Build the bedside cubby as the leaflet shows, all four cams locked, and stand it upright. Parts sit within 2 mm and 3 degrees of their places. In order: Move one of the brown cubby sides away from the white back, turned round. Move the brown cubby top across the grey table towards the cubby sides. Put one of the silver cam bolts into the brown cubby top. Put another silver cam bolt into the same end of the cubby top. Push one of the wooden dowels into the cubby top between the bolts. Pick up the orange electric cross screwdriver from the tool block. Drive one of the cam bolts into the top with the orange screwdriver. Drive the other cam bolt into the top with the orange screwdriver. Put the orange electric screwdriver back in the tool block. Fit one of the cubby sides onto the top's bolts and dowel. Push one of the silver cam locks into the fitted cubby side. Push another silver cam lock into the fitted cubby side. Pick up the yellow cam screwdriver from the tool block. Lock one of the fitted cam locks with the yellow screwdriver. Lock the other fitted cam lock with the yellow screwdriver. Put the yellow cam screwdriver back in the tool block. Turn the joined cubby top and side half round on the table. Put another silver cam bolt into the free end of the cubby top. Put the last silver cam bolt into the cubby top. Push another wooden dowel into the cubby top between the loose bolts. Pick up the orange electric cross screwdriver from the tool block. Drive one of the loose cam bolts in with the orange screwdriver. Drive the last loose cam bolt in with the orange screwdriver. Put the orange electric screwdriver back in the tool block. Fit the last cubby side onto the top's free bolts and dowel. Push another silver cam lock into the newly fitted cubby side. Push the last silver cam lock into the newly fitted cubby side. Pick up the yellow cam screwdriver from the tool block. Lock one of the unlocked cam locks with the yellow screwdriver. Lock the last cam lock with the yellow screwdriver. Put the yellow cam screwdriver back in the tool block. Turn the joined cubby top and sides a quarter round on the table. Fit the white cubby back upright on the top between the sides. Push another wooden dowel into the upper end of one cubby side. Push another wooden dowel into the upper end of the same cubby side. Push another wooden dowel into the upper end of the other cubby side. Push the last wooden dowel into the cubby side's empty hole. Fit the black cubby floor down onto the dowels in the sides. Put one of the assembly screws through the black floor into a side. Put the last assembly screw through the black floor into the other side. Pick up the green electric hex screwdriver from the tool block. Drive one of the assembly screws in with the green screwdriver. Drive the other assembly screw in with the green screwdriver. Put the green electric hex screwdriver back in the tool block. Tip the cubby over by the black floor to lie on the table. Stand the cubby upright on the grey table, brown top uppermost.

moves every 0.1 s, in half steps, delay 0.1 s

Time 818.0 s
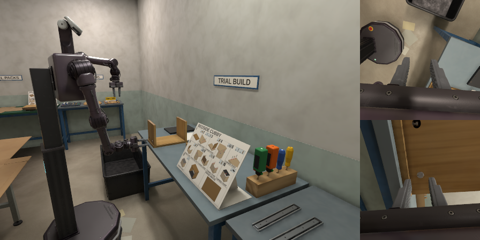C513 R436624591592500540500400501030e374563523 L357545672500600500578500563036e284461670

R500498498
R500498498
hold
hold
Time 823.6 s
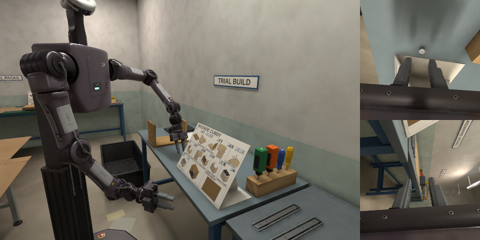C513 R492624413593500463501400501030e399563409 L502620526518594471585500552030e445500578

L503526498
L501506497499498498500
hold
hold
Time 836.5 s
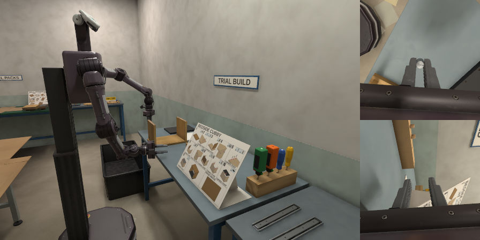C513 R478616539599500516500400502030e403563479 L428609668500600500559500581012e369495654

hold
L500496496496494496500
R498498498 L500494496490488492500
L500492496486482488500
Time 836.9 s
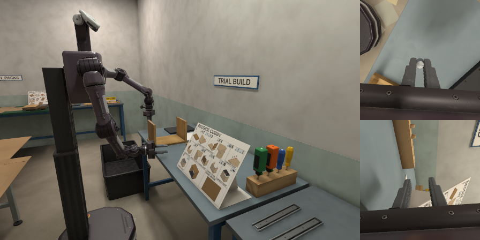C513 R478616539599500516500400501030e403563479 L429609668501600499557501582012e369495654

L502490494482476484500
L502490492480474482500
L504490492478474483500
L504490490478476485500
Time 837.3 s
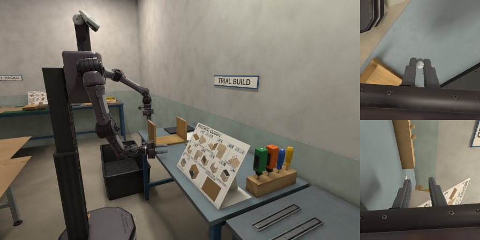C513 R478616539599500516500400502030e403563479 L429607667515598485541508591012e359497657

L504490490480476484500
L500492488480474482500
L498492488480474482500
L496494488480474482500
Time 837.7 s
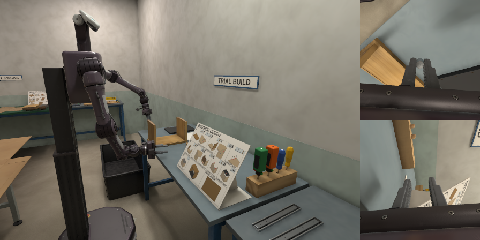C513 R478616539599500516500400502030e403563479 L430606665528593475527518595012e352499658

L494496486478474483500
L492498482478474483500
L492498480480474484500
L489500478480476484500
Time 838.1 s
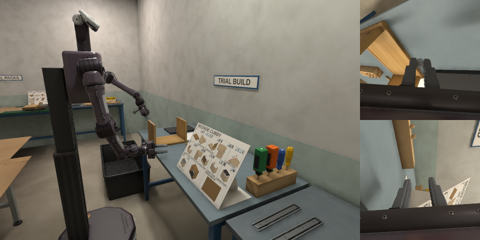C513 R478616539599500516500400502030e403563479 L429605663545583467511531594012e341501658

L485502478480476482500
L483502476480474482500
L483502476480474482500
L483502478480474482500
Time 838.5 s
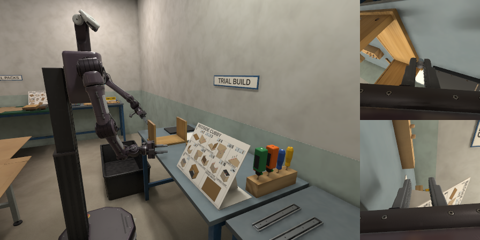C513 R478616539599500516500400502030e403563479 L426606659561571466497545589012e332503657

L483502478480474484500
L483504478480474484500
L483504478480474482500
L483502478480474482500
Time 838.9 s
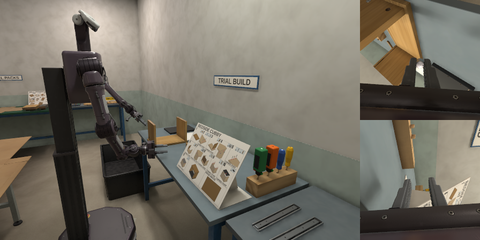C513 R478616539599500516500400502030e403563479 L423607654576558469487560579012e327504655

L483502478480474482500
L484502480480474482500
L484502480480474482500e506532492
L484502480480474482500
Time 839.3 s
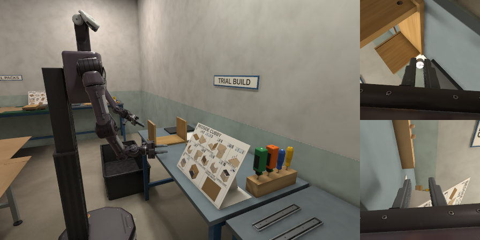C513 R478616539599500516500400502030e403563479 L419608650587543477481574565012e325509653

L484502480480474482500
L483506476480474482500
L487506472480474482500
L493508466480474482500
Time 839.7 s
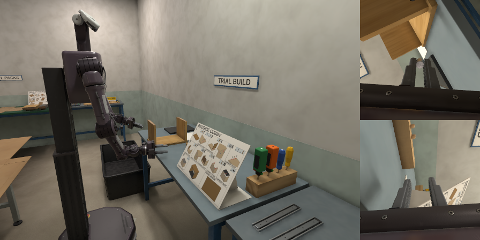C513 R478616539599500516500400502030e403563479 L415609646595528490480585548012e325518650

L497512462480474482500
L503516456480474484500
L507518450480474484500
L511520444480474482500
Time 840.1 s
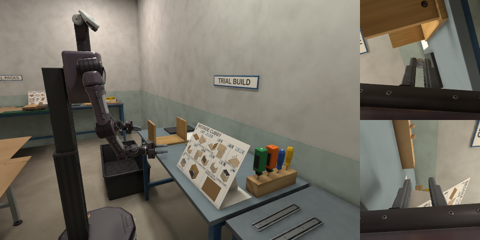C513 R478616539599500516500400502030e403563479 L415612638599516505483594529012e326531643

L515522438480474482500e496576424
L520524431480474484500e488576406
L520528429480474484500e489574390
L524528427480474484500e499570376
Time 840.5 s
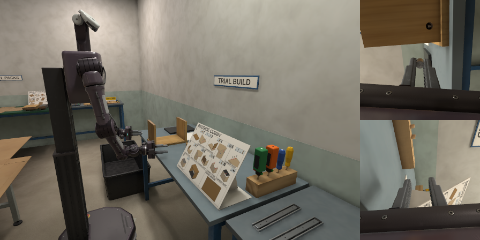C513 R478616539599500516500400502030e403563479 L418617625597505523492599511012e325548627

L526528433482476486500e511558372
L537518463488484490500e522536411
L546508495494492496500e529518461
L542500513
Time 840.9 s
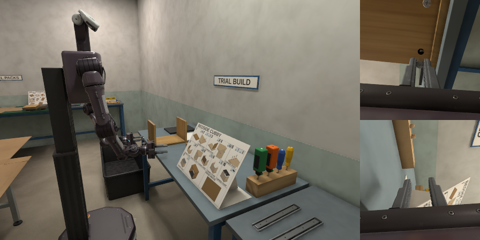C513 R478616539599500516500400501030e403563479 L425623612592500539502600497012e327560602

L530500513
L514498506
hold
hold
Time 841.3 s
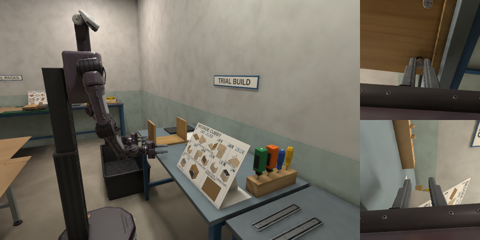C513 R478616539599500516500400502030e403563479 L432624615592500540502600496012e331561601

hold
hold
hold
L500500500
L498500502
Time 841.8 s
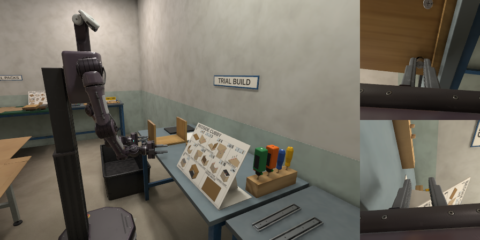C513 R478616539599500516500400501030e403563479 L432624615592500540502600496012e331561601

L498498500
hold
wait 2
L506498502
L512498506
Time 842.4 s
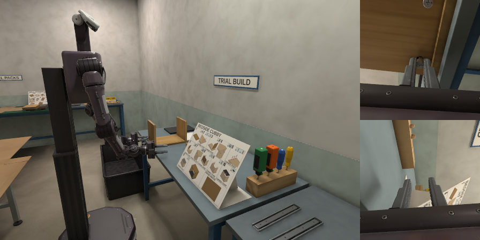C513 R478616539599500516500400501030e403563479 L432624615592500540502600496012e331561601

L510498506
L506498504
L506498502
L506498502
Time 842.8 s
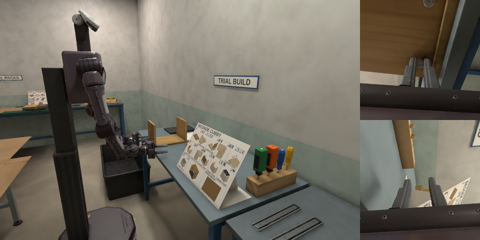C513 R478616539599500516500400501030e403563479 L434623616592500540502600496012e332561601

hold
hold
L500498500
hold
L500498500500500500514
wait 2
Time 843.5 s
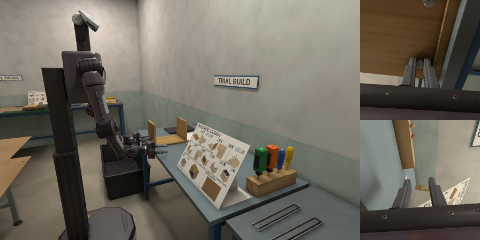C513 R478616539599500516500400501030e403563479 L435624617592500540502600496012e333561601

hold
hold
hold
hold
L490500494
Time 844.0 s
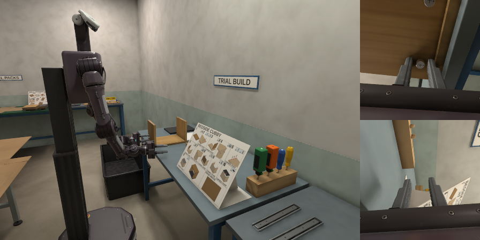C513 R478616539599500516500400501030e403563479 L435623617592500540502600496026e333561601

L484500492500500500474
L488498494
hold
hold
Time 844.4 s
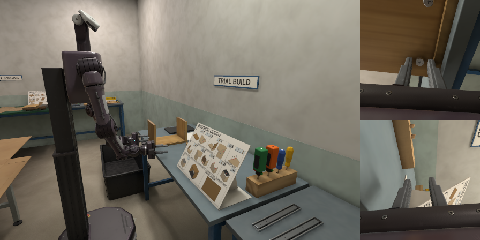C513 R478616539599500516500400501030e403563479 L433623616592500540502600496026e332561601

hold
hold
L498498498
hold
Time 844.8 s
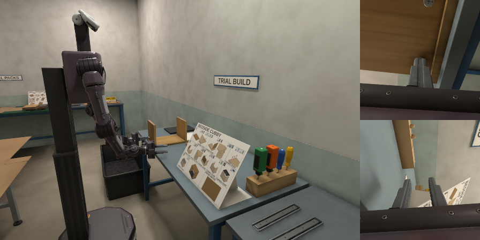C513 R478616539599500516500400501030e403563479 L433623616592500540502600496000e332561601

hold
L502500500
L504500502
L506498502
L508498502
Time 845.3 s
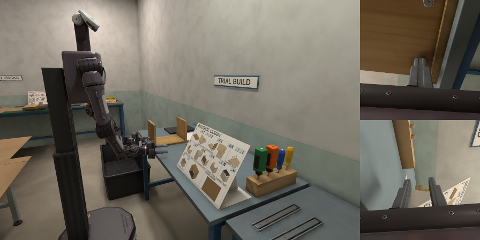C513 R478616539599500516500400501030e403563479 L433624616592500540502600496000e332561601

L508498504
L506498504
L504498502
hold
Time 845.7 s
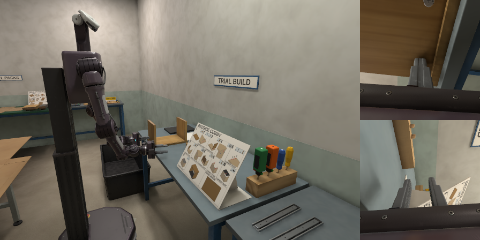C513 R478616539599500516500400501030e403563479 L435624617592500540502600496000e333561601

hold
L484498492500500500530
L466498485
L455498479
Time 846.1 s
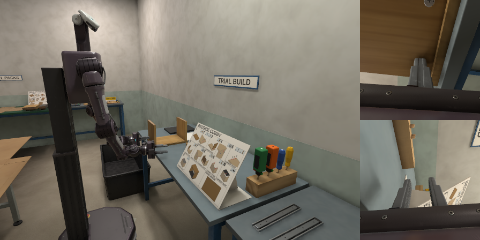C513 R478616539599500516500400501030e403563479 L434623616592500540502600496000e332561601

L457498479
L474498487
L492500496
R500500500
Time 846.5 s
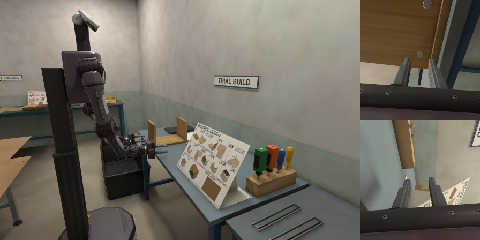C513 R478616539599500516500400501030e403563479 L426623613592500540502600496030e327560600

hold
hold
hold
hold
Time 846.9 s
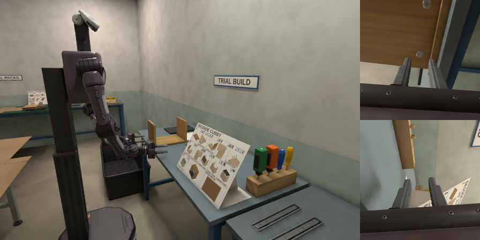C513 R478616539599500516500400501030e403563479 L426624613592500540502600496030e327560600

L498498498
R500488496 L500494500502502502500
R502466490e503496462 L500488500506508506500e495488534
R504440484e498494436 L500478500510514510500e485478560
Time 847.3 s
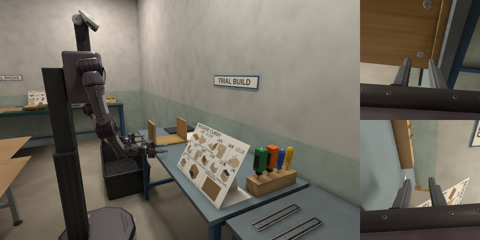C513 R478614539599500516500400501030e403563478 L426623613592501539500600497030e326560601

R506412482e496490422 L502468500514520516500
R508394480e504482422 L502462500516524518500
R508390480e516478432 L500460500518524518500
R506392480e525476441 L500462498518524518500
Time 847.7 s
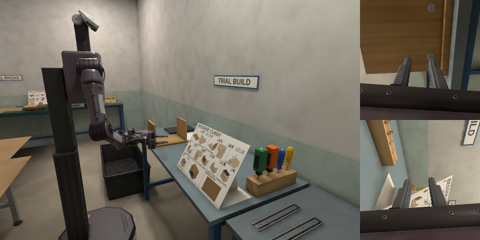C513 R480594535599501516501400502030e403560462 L427616613596508525489599509030e322552617

R505394478e525474447 L500462498518526520500
R509394476500500502500e525472451 L500462500518526520500
R511396472498500506500e525468451 L500462500518524518500
R515406466496498514500e527462447 L500462500518524518500
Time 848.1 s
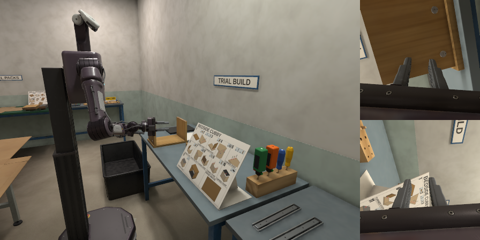C513 R482571530599503516503400502030e409554449 L427608613597521508478594526030e319539634

R521418457495498522500e531452443 L498462500518526518500
R525438455493496528500 L498462500518526518500
R525464459491494532500 L498462500518524518500
R523486463491496534500 L498464500518524518500
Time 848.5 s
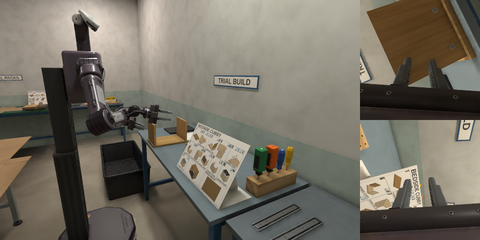C513 R487556521596522518521403508030e415544437 L427600614594534494472585544030e319524645

R519498468493496532500 L498466502516522518500
R515504472493496528500 L496470502514520516500
R511504478495498522500 L496478500510516512500
R506502484496498516500 L498484500506510508500
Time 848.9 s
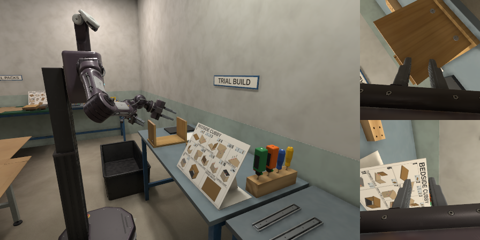C513 R491555515588544519542410515030e421526424 L426593614587547484470575558030e318510651

R502502490496496512500 L498484500506508506500
R502504490496496512500 L496486500506510506500
R502506490496498514500e480504490 L498486500506510506500
R504506488496498514500e474540505 L498486502506508506500
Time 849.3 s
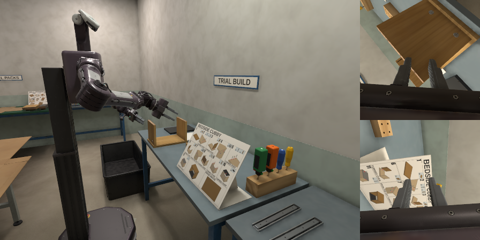C513 R493556512582554519551416519030e419514417 L426590614583552480471570565030e317503653

R508504482494498516500e467580523 L498484502508510508500
R507506478494498518500e465604543 L496482500508512510500
R507504478494498516500e483596556 L496482500508512508500
R506506480494498518500e515568558 L498482500508512508500
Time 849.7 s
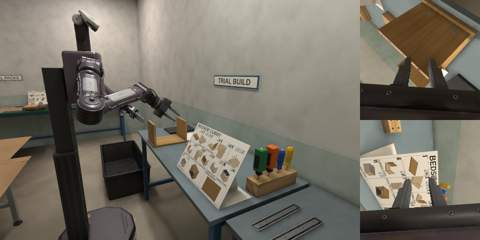C513 R495557508576563518559422522030e413527421 L426587615578558478472565570030e317499653

R509506478493496522500e551528551 L496476502512514512500
R513506474491496528500e579480528 L496472504514518514500
R513506470489496532500e592422494 L496468504516522516500
R515506462489494534500e581380474 L496464502516524518500
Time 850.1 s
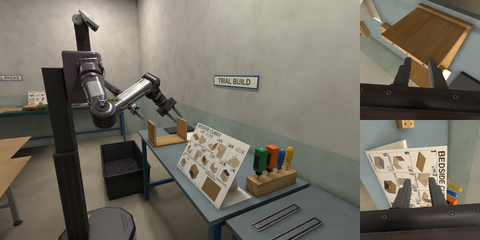C513 R498558504563576516571435527030e422533430 L425581616570567474476556580030e316494654

R513504458489496532500e559384477 L494466502516522518500
R509500464491498528500e542410491 L492470504514518516500
R509500472493498524500e534432503 L492474504512516514500
R507500478495496522500e530440509 L494476504512516512500
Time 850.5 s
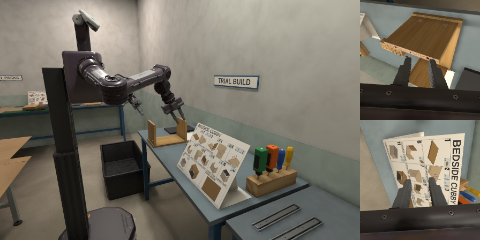C513 R501559496543590511583456533030e436510426 L425574616557578473483543589030e317492654

R508498480495496522500e526448509 L496478504510516512500
R506498480494496520500e526448515 L496478504510514512500
R504498482494496520500e526448517 L494478502510514512500
R500494486494498520500e526448519 L494478502510514510500
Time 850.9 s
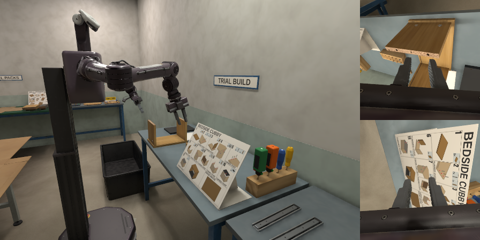C513 R503559492527596508588472537030e441497427 L424570618546585474490534593030e320495655

R494490490492498518500 L494478504510514510500
R492490492492498518500 L494480504510512510500
R480484502494496520500e523438531 L494478504510514512500
R460470521494496520500e521420538 L494472506512518514500
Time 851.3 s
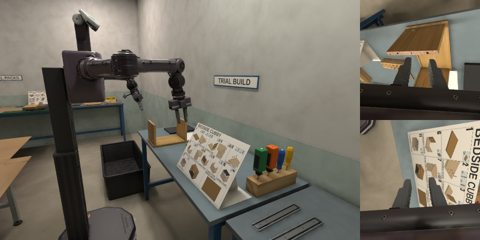C513 R502558490512599504591487540030e446487431 L423565618537590477497526597030e326499656

R445460533492498518500e517422540 L494468508514520516500e562516509
R445464533494500512500e509442530 L494472506514518514500e558494509
R451472533498500506500e502460520 L494474504512516512500e546472507
R455476531e502466518 L494476502510514510500e540456509
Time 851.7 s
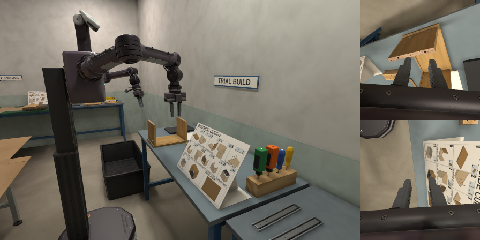C513 R490550498501600500591499541030e448470438 L422558620523596482510516598030e338499658

R461478529e500468516 L496476502510512510500e536444507
R469482525e500474516 L496476506510514510500e538436503
R474484521e502480516 L496476506512514512500e538434499
R478488517e502482514 L494474514512514512500e536432493
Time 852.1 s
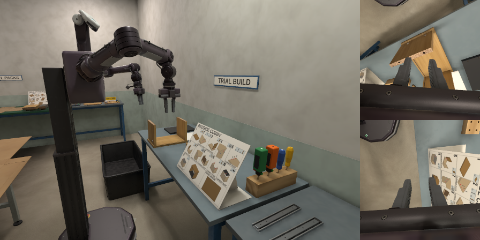C513 R484546503501600500591500541030e448465440 L422554621515598487518510598030e343489659

R486492510 L497468534514518514500e534422489
L497466556516520516500e534418483
R496500498 L500472580512516512500e522438483
L502484592508510508500e508462490
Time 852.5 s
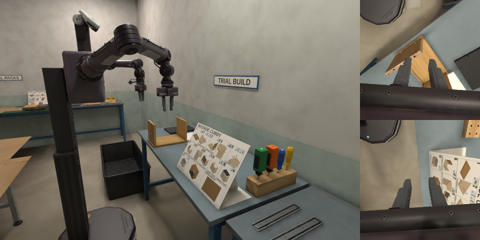C513 R482545505501600500591500541030e448463441 L422548630503600497531502595030e350473657

L502492582506506504500e506480494
L501496558504504502500e508488496
L499496528502502502500
hold
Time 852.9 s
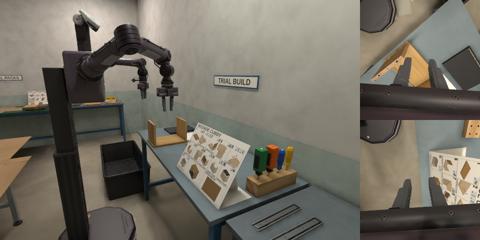C513 R482545506501600500591500542030e448463441 L423546646500600500535500594030e350467655

hold
hold
R498498498 L498500498
hold
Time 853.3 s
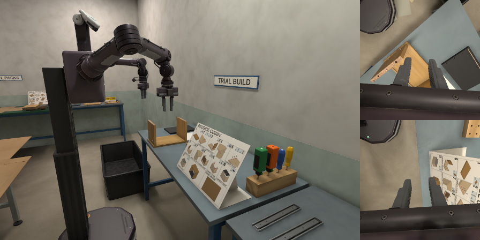C513 R482545505500600500591500542030e448463441 L423546646500600500535500594030e350467655

R498498502
R496498502 L496500498
hold
L498500498
hold
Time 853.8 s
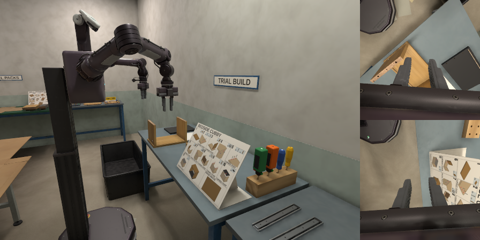C513 R481545506500600500591500542030e448462441 L422546646500600500535500594030e350467655

hold
B502498496
B509492486
B517484471
R508504494500500502500 B525477457
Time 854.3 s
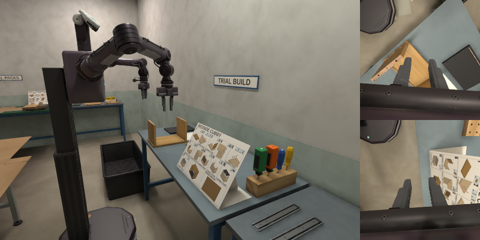C513 R483544502501600500592499539030e449462435 L428546644500600500537500593030e361467654

B531470446
B536465437
B539462431
B540461429
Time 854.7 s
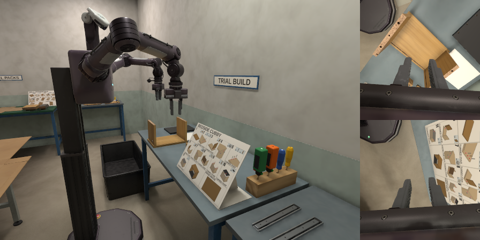C513 R495545476500600499597501525030e450462418 L462547625499600500551500586030e393467645

B539461430
B537463434
B534466440
B529472449
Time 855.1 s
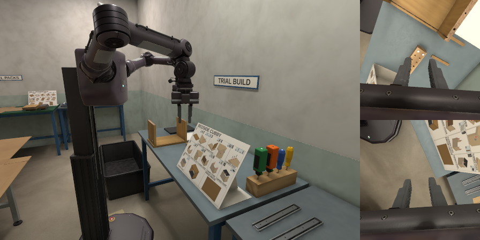C513 R504545436500600500600500504030e447462390 L503546589499600500568500573030e439467625

B522479460
B515486474
B507494488
B504499494
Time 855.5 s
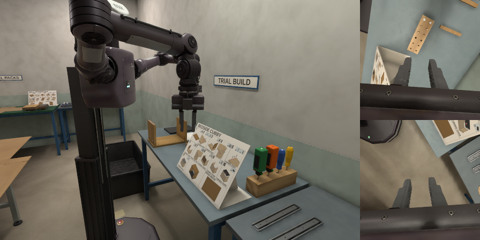C513 R505546411500600500600500491030e443462373 L524546562499600501577500564030e464467608

B508499489
B517497479
B525495468
B532493459
